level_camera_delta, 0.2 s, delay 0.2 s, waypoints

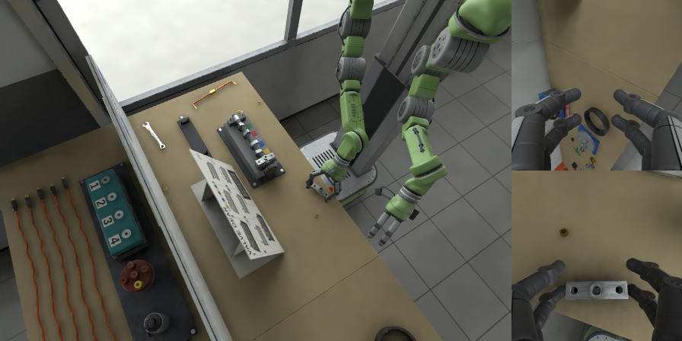R 293 1091 473, -38 82 -43, -75 0 66, 75, tips 18 -46 146, 18 45 147, -18 47 146, -18 -48 147. L 426 920 247, -37 75 -55, 60 65 48, 40, tips 18 28 147, 18 -28 147, -18 -27 147, -18 28 146. Base. Camera 1119, 3 89 46, 100 -3 0

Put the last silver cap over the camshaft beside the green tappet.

R500500500500499500479t500502500i500499500m500497500r500505500 L500500500500500500501t500500500i500500500m500500500r500500500 B501500500
